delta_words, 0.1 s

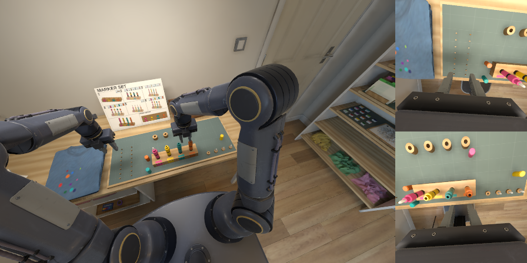R -61 555 379, 0 100 0, 96 0 28, 30. L -422 559 321, 1 100 0, 96 -1 29, 40. Base. Camera 759, 0 79 61, 100 0 0

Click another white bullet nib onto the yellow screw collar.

R right 62 down 24 away 11 tipaway 0 L right 0 B500500500
